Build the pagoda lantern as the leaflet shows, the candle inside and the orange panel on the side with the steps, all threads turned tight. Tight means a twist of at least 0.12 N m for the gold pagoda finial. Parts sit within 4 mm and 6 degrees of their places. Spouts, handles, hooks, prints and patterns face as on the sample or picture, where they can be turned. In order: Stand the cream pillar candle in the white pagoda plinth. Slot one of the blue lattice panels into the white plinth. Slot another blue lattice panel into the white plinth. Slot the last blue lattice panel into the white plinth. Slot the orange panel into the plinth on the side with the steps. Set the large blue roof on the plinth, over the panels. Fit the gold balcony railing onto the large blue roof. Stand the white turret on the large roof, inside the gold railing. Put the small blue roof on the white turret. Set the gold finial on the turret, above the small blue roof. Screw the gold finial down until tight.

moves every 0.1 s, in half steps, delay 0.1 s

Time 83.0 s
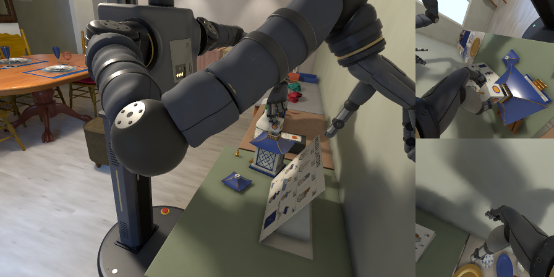C527 R568537339500600500592500461096t515488623i521606624m504606625r487607622l472604602e484531318 L574589478530593479557500582034t515477624i523428625m507428625r490458556l478458551e531521567

L500504500498500501500
L500508500498502501500
L500512500
L500512500
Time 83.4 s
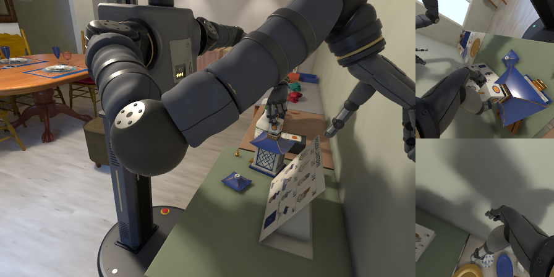C527 R568537339500600500592500461096t515488623i521606624m504606625r487607622l472604602e484531318 L574590478529593479557501582034t515477624i523428625m507428625r490458556l478458551e532522567

L500512500
L498512501
hold
hold
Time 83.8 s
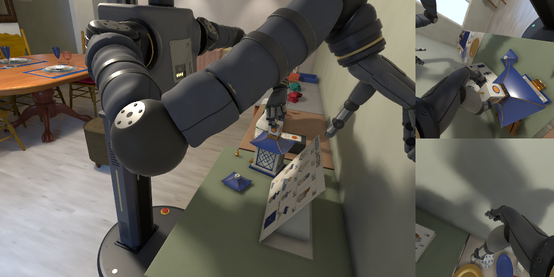C527 R568537339500600500592500461096t515488623i521606624m504606625r487607622l472604602e484531318 L574592479529593479557501582034t515477624i523428625m507428625r490458556l478458551e532523567

hold
L502510499
L502516499501498502500
L502522499
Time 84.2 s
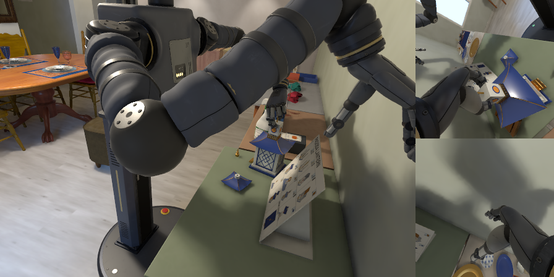C527 R568537339500600500592500461096t515488623i521606624m504606625r487607622l472604602e484531318 L574593478529593479557501582034t514477624i523428625m507428625r490458556l478458551e532523567

L502524499
L503522500
L503524500
L503524500
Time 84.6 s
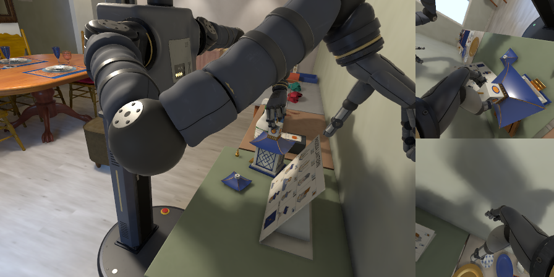C527 R568537339500600500592500461096t515488623i521606624m504606625r487607622l472604602e484531318 L574594478529593479556501583034t514477624i523428625m507428624r490458556l478458551e533524566

hold
L501516502
L501508502
L500506500
hold
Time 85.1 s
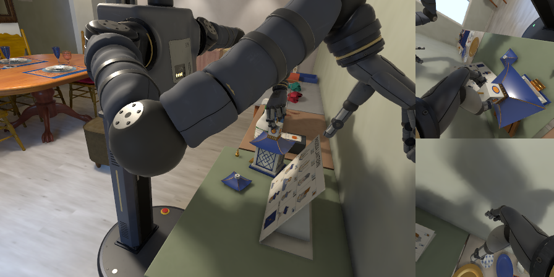C527 R568537339500600500592500461096t515488623i521606624m504606625r487607622l472604602e484531318 L574594478529594479557501582034t514477624i523428625m507428624r490458556l478458551e533524566

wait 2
Lt502479494i499510498m499510497r500499499
L502506499t501493499i500503500m500503500r500499500
L501504502t500501500i500499500m500499500r500501500
L501498502t500502500i500498500m500498500r500501500
L500484500t500503500i500497500m500497500
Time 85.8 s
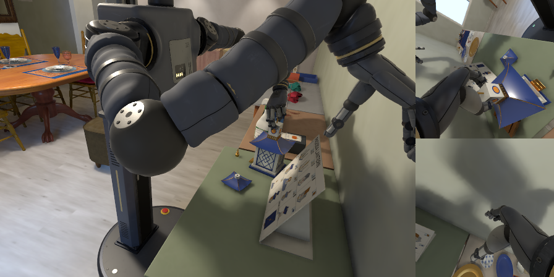C527 R568537339500600500592500461096t515488623i521606624m504606625r487607622l472604602e484531318 L574594478529594479557501582036t514479624i523427625m507427625r490458556l478458551e533524566

L502464499t500504500i500496500m500496500
L500434500t500508500i500492500m500493500r500501502l501502502
L493414495500502503500t501507500i500495500m500495500r500501506l500501503
L471416478504504507500t501504500i500497500r500501505l501502506
